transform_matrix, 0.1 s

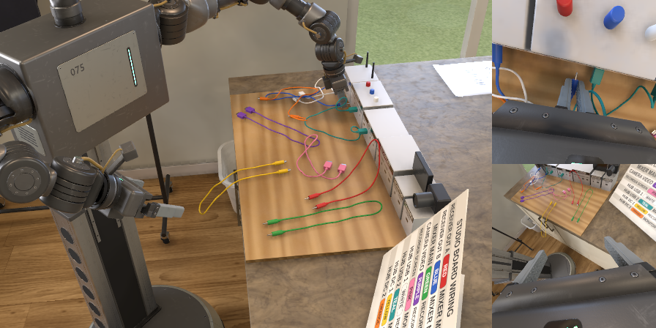R 432 -144 357, 4 75 -66, 100 -6 0, 110. L 314 768 65, 18 18 -97, 69 -73 -1, 11. Base. Camera 1078 -603 1028, -52 59 -62, 77 63 -6
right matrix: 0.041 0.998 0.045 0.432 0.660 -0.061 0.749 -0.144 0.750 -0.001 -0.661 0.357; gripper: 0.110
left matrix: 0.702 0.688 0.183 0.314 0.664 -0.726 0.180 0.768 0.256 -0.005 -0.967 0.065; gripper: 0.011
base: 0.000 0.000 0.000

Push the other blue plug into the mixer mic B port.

left matrix: 0.702 0.688 0.182 0.314 0.664 -0.725 0.180 0.769 0.256 -0.005 -0.967 0.065; gripper: 0.001
base: 0.000 0.000 -0.001
